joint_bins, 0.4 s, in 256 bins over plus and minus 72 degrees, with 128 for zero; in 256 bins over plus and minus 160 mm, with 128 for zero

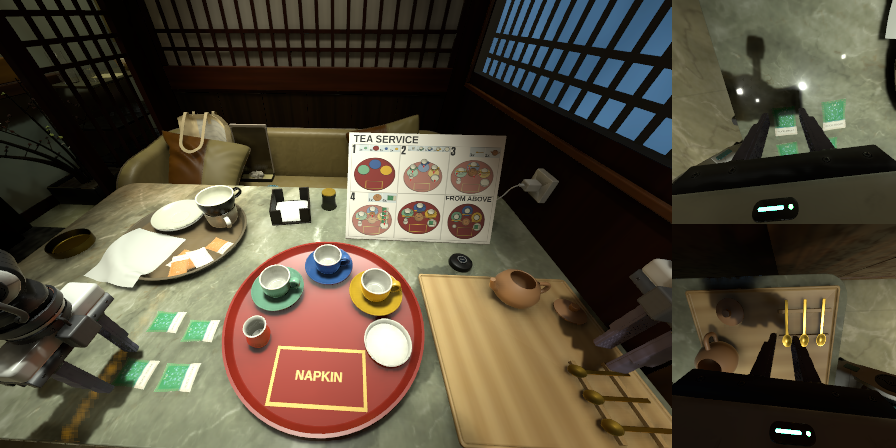R joints 96 99 -99 119 -92 88 -56, 309 -468 85, 0 1 -100, -97 25 0, 28. L joints 99 89 -114 124 -98 78 -58, 324 392 34, 1 0 -100, 100 -7 1, 55. Torso joints 288. Base. Camera 154 -1 515, 75 -1 -66, -2 -100 0

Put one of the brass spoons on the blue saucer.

126 133 121 113 125 119 93 56 128 128 128 128 128 128 128 109 129 128 128 128
